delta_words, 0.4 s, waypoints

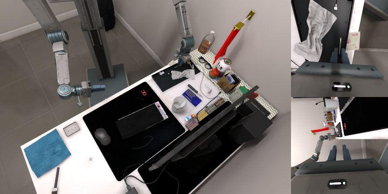R -212 838 484, 91 28 32, -27 96 -6, 19. L 319 937 777, 0 100 0, -54 0 84, 11. Camera 1720, 5 89 46, 100 -6 0

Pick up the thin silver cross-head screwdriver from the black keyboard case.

R right 0 L down 14 tipaway 0
